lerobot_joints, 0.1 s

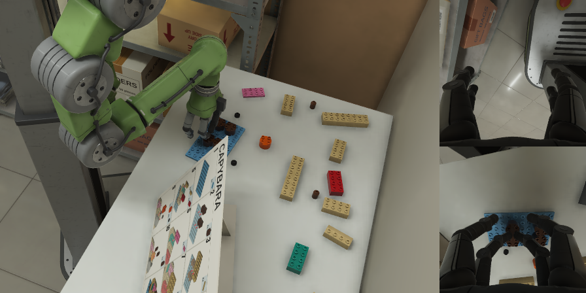R joints -33 -42 32 112 134 130 115, 245 -85 853, -1 1 -100, 63 78 0, 48, tips 18 -32 147, 18 32 147, -18 9 147, -18 -9 147. L joints -20 -19 -4 30 153 16 -52, -25 261 485, -8 13 -99, 0 -99 -13, 126, tips 18 74 147, 18 -74 147, -18 -74 147, -18 74 147. Torso joints 782. Base. Camera 85 -873 1815, 16 59 -79, 98 -18 6
{"right_j1.pos": -33.0, "right_j2.pos": -41.9, "right_j3.pos": 32.3, "right_j4.pos": 112.4, "right_j5.pos": 134.2, "right_j6.pos": 129.7, "right_j7.pos": 115.2, "right_grip.pos": 38, "right_thumb_x.pos": 18.4, "right_thumb_y.pos": -31.6, "right_thumb_z.pos": 147.1, "right_index_x.pos": 18.4, "right_index_y.pos": 32.0, "right_index_z.pos": 146.7, "right_middle_x.pos": -18.4, "right_middle_y.pos": 8.8, "right_middle_z.pos": 146.9, "right_ring_x.pos": -18.4, "right_ring_y.pos": -8.6, "right_ring_z.pos": 146.8, "left_j1.pos": -20.2, "left_j2.pos": -19.5, "left_j3.pos": -3.8, "left_j4.pos": 29.5, "left_j5.pos": 153.4, "left_j6.pos": 16.1, "left_j7.pos": -51.6, "left_grip.pos": 100, "left_thumb_x.pos": 18.4, "left_thumb_y.pos": 74.0, "left_thumb_z.pos": 146.6, "left_index_x.pos": 18.4, "left_index_y.pos": -74.1, "left_index_z.pos": 146.5, "left_middle_x.pos": -18.4, "left_middle_y.pos": -74.1, "left_middle_z.pos": 146.5, "left_ring_x.pos": -18.4, "left_ring_y.pos": 74.1, "left_ring_z.pos": 146.5, "t1.pos": 781.8, "forward.pos": 0.0, "left.pos": 0.0, "turn_left.pos": 0.0}

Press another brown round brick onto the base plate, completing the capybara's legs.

{"right_j1.pos": -32.9, "right_j2.pos": -41.5, "right_j3.pos": 31.3, "right_j4.pos": 112.2, "right_j5.pos": 135.2, "right_j6.pos": 128.2, "right_j7.pos": 115.9, "right_grip.pos": 38, "right_thumb_x.pos": 18.4, "right_thumb_y.pos": -31.4, "right_thumb_z.pos": 147.1, "right_index_x.pos": 18.4, "right_index_y.pos": 32.2, "right_index_z.pos": 146.9, "right_middle_x.pos": -18.4, "right_middle_y.pos": 8.1, "right_middle_z.pos": 146.7, "right_ring_x.pos": -18.4, "right_ring_y.pos": -8.0, "right_ring_z.pos": 146.7, "left_j1.pos": -20.2, "left_j2.pos": -19.5, "left_j3.pos": -3.8, "left_j4.pos": 29.5, "left_j5.pos": 153.4, "left_j6.pos": 16.1, "left_j7.pos": -51.6, "left_grip.pos": 100, "left_thumb_x.pos": 18.4, "left_thumb_y.pos": 74.0, "left_thumb_z.pos": 146.6, "left_index_x.pos": 18.4, "left_index_y.pos": -74.1, "left_index_z.pos": 146.5, "left_middle_x.pos": -18.4, "left_middle_y.pos": -74.1, "left_middle_z.pos": 146.5, "left_ring_x.pos": -18.4, "left_ring_y.pos": 74.1, "left_ring_z.pos": 146.5, "t1.pos": 781.8, "forward.pos": 0.2, "left.pos": 0.1, "turn_left.pos": 0.0}
